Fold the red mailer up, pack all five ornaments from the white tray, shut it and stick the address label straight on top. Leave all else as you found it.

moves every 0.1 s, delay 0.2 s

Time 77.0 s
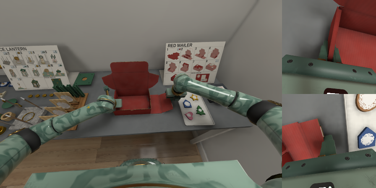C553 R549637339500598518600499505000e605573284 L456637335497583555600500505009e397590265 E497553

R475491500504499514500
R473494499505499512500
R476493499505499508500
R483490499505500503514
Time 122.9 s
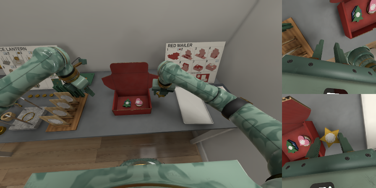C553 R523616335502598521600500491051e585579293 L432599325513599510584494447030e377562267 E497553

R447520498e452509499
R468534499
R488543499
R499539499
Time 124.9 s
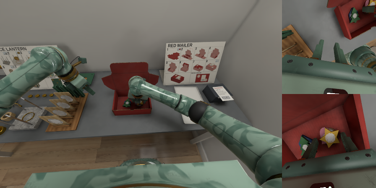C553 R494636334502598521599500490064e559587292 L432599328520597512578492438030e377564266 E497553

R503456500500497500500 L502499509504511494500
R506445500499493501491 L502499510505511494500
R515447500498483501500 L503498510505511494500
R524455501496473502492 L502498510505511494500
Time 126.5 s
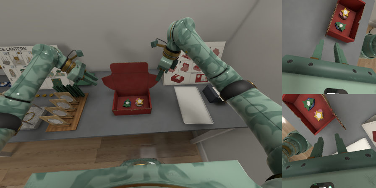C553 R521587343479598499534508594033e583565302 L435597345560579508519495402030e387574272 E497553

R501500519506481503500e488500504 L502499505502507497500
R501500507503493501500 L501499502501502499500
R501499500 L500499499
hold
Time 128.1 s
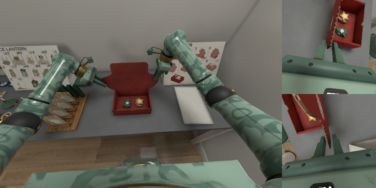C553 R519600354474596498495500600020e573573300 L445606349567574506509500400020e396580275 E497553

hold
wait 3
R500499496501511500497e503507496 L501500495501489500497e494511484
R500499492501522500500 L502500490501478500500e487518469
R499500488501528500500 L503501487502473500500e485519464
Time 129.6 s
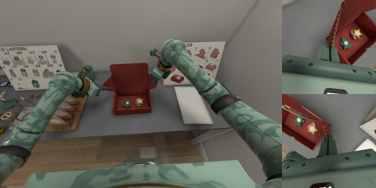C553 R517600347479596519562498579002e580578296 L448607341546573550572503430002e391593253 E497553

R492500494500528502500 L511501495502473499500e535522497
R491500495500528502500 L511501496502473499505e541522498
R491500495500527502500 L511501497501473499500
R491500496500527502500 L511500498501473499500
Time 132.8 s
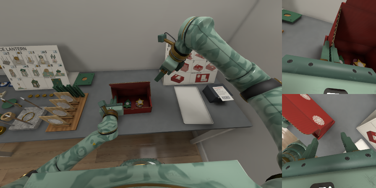C553 R520579339470594517543497590065e594558299 L458615331490527596599498511002e407608234 E497553

R446505506499479498508
R443507504500482499500
R446507501501484499506
R464509490501490499500e468507500
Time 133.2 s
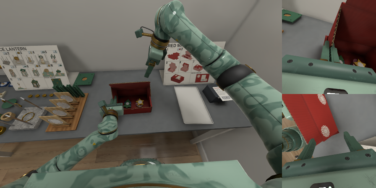C553 R505577344473596502509501600081e573554308 L459615331490528596599498511002e408608234 E497553

R484511479501497500504
R498515476
R501520478
R501527482
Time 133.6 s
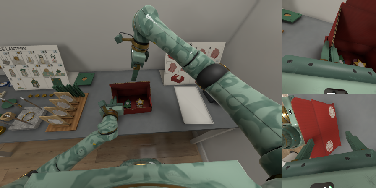C553 R487581340474597496490501599090e559556309 L459615331490528596599498511002e408608234 E497553

R501531486500500500492
R501532492
R501532498501501500482e499525489
R503531502499500499500e498522490
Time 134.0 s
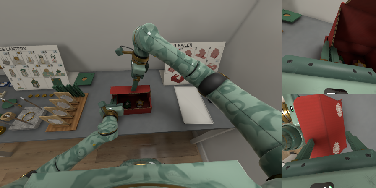C553 R487590333474596496490501599082e563563306 L458615331490527596599498511002e407608234 E497553

R506529507499500499472
R505522512512501501500 L500499500500501499500
R503518513523501502500
R501510509520501501500
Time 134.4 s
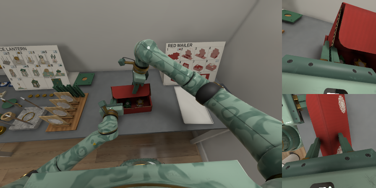C553 R488601334474596496490502599039e563571303 L459616331490527596599498511002e408608234 E497553

R501505504509501500497 L501498499
hold
R501502500500500500500
hold
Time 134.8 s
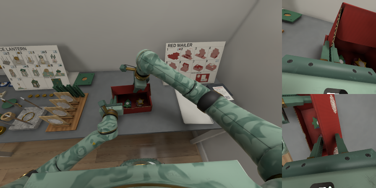C553 R488605337472594518491479597035e566578299 L458615331490528595599499511002e408608234 E497553

hold
L500498499501501499518
L501497496
L502495484501500499500
L503493473
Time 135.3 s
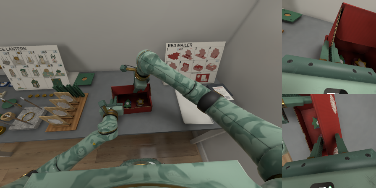C553 R489605337472594518490479597035e566578299 L459615331490528595599498511019e407608234 E497553

L503491468
L499491469e492496479
L479494476e474486482
R500503500502500500503 L460497488499500500504e458476486
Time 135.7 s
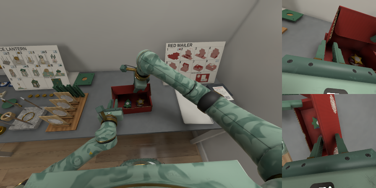C553 R489605337472594518490478597035e566578299 L460613322490528596599497511020e407608227 E497553

R501509496512499501500 L459498512495502500500e461477505
R501517492521498502506 L470496534489504500506e473482527
R502521488522498502500 L478494544485505500500e481485541
R502520487519500502513 L480492544483505500500e483482545
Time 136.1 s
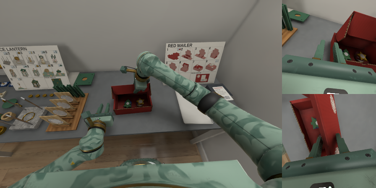C553 R489606337471592524490472595039e568581297 L448611318492530595600497510024e394600223 E497553

R502520485512500501500 L485490537478507500500
R502519483503500500500 L493488528472509500504
R502516485487500499500 L503487517469511500500
R502512488473500497500 L509487508468511499500e505476554
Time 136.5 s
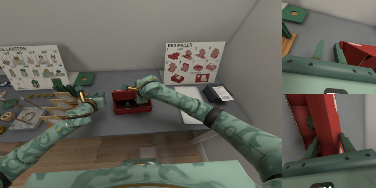C553 R489613332468581548490446584058e573591287 L439608335499552585600499502028e387593241 E497553

R501508492466500496503 L512486502468511499500e507472553
R501509492465500496522 L513486498468511499503
R501512489469500497500 L514485496468511500500
R501514488474500497500 L513485496471510500500
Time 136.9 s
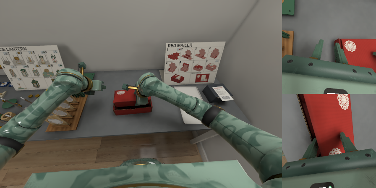C553 R490618327470591529488467593061e571589290 L441603340509580559599497489032e388583263 E497553

R501510491484500498500 L509489497481506500500
hold
L501500498498500499500
R500502498499501500500
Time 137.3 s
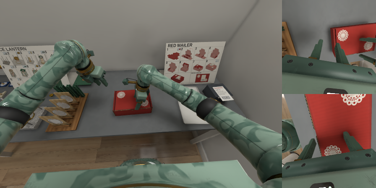C553 R490622323475596491487506599079e566584294 L446597339515597520597490477035e392570279 E497553

hold
R501499500500501500495
R503485503507503498500e503496503
R506471507515506495491e507489507
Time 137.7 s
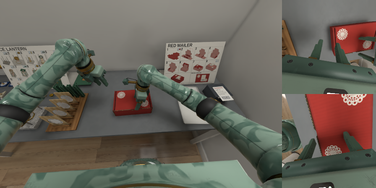C553 R490622323475596489488508599079e566584294 L446596339516597516596488476035e392570280 E497553

R509473511523509493500e509490506
R512484515528511492491e508495502
R513490516531512491500e505501499
R514491516531512491492e501503498
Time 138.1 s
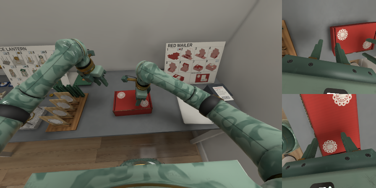C553 R492615325479598504494494600065e568581296 L446596339516597516596488477035e392570280 E497553

R515492515531512491500
R517491515532512491491
R520489514532513491500
R525489512532513491491
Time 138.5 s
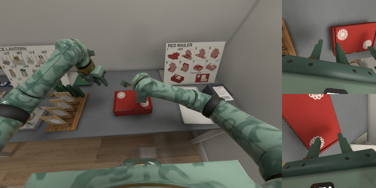C553 R498610333497585553508447585048e570582295 L446596339516597516597488477035e392570280 E497553

R536488510530512491500
R548489508527511492500e526504491
R559493504516507495500e544493491
R565496500505503498500e559482491
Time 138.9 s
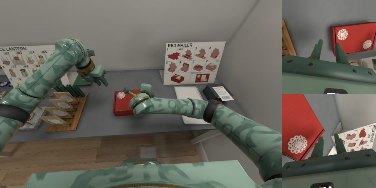C553 R509605338518552583512415551030e572586292 L446596339516597516596488477035e393570280 E497553

R568498497498501500500e566472488
R569500497496501500500e567464484
R569500497495500501500e564458477
R569500497495500501500e561455470
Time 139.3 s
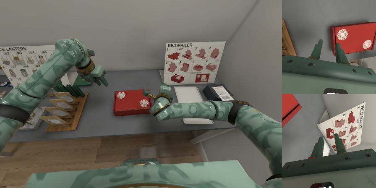C553 R535603339524540588512408538030e594579288 L446596339516597516596488477035e392570280 E497553

R569499496495500501500e555456461
R568499496495500501500e549457454
R568499496496500501500e541459449
R567499497496500501500
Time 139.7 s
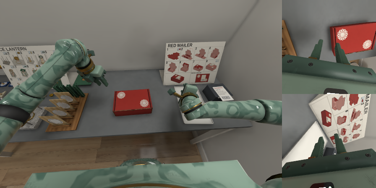C553 R563604338524546586513411544030e619562276 L446596339516597516596488477035e392570279 E497553

R567499497496500501500
R567499496495499501500
R567499496495499502500
R567499496496500502500
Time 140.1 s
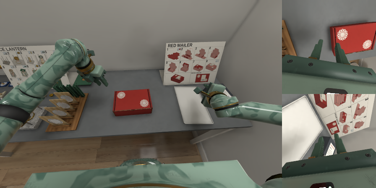C553 R592603337523551583514414549030e634546254 L446596339516597516596488477035e392570280 E497553

R567499496496500502500
R563499496496499501500
R540498497
hold
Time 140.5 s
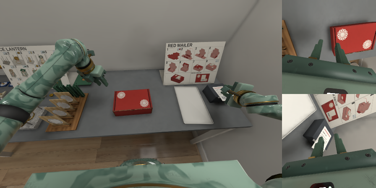C553 R616603336522556580515417554030e637536236 L446596339516597516596488477035e392570280 E497553

R500499500
R499500500
B499500500
B490500500
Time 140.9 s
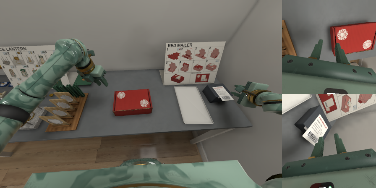C553 R630603335521559578515419557030e637534232 L446596339516597516597488477035e392570280 E497553

B475500500
B462500500
B459500500
B466499500
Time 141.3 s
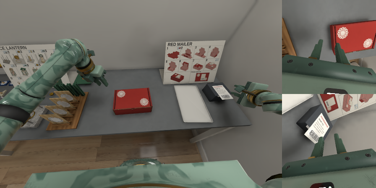C553 R630604335521559578515419557030e637533231 L446597338516597516597488477035e392570278 E497553

B480499500
hold
hold
hold
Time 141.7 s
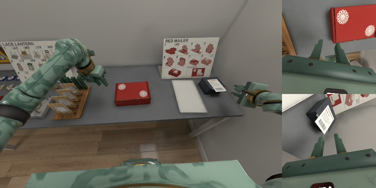C553 R630603336521559578515419557030e637534233 L446596339516597517597488477035e392570280 E497553

hold
hold
hold
R501513505507501498497
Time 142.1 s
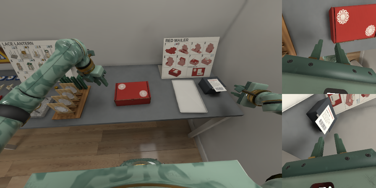C553 R630603335521559578515419557030e637534233 L446596339516597516597488477035e392570280 E497553

R501525509515501495500
R500531513520500494500
R499531515521500494500
R498530517519500495500
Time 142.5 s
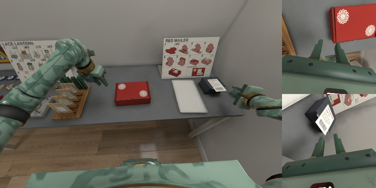C553 R631607337523554581514416552027e637537237 L446596339516597516597488477035e392570280 E497553

R499522519513499497500
R503513520507499498500
R505507519
R504505516500501500473
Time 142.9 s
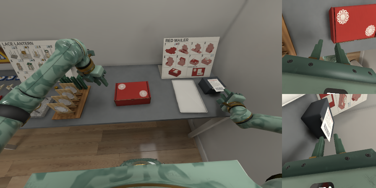C553 R630620344525527593507404526027e634548251 L446596339516597516597488477035e392570279 E497553

R503502509
R501500503500500500500
hold
hold
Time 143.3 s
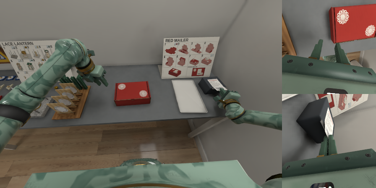C553 R632623351525524594506403524001e632552256 L446596339516597516597488477035e392570280 E497553

hold
hold
hold
R498490499 L500499503
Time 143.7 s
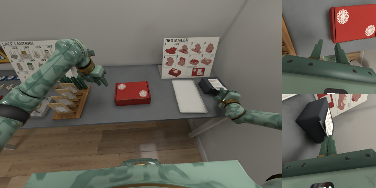C553 R632622351525524594506403523000e632552257 L446596339516597516597488477035e392570280 E497553

R495479496 L500499505
R485466490 L500499506
R472460485 L499500505
R457465486 L499500506
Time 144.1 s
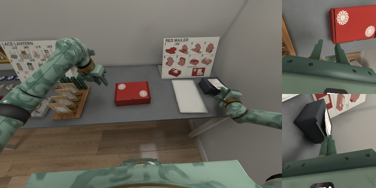C553 R631618350525524594506403523000e633550254 L446596340516597516596488477035e393570280 E497553

R445476490 L500499507
R437489495 L500499507500501500500
R433497498e489518532 L500500506
R431501499e483523541 L500500506
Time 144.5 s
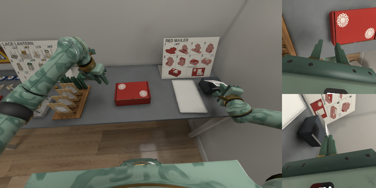C553 R615605345525525594507403524000e635545249 L446596343516597516596488476035e394570282 E497553

R431501499501501500500e477527545 L500499506
R432502498 L500499506
R431501498 L499499506
R432501498 L499500506
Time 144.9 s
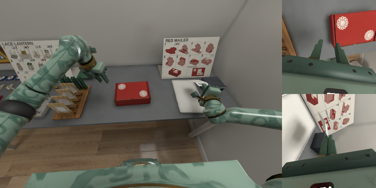C553 R591604344526524594506403524000e629554264 L446596345516597516596488476035e396569283 E497553

R432501498500500500500e454539533 L499500506
R433501498e449538529 L500499506
R432500499e444539523 L500499506
R432501498e440537517 L500499506500501500500
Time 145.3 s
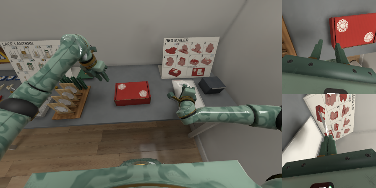C553 R558605343526524593507403523000e612570279 L446596348516597516596488476035e397569284 E497553

R432501498500500500500e436532512 L500499506
R432501498e434526509 L500499506
R432501498500500500500e433520506 L500500506
R432501498e433513504 L500500506
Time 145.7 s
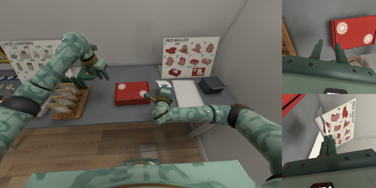C553 R530605342527524593507403523000e588585287 L446596351516597515596488475035e399569286 E497553

R433501497e433506501 L500499506
R432501497e433499499 L499499506
R437500498e437494497 L500499505
R459500499e460494498 L500500503
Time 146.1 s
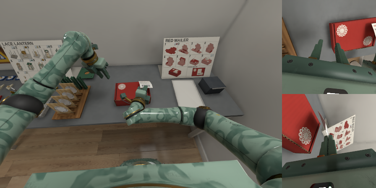C553 R502606341528524593506403523000e559592288 L446596353516597515596488475035e401568287 E497553

Re486497500
R500500500 L501499500
hold
hold
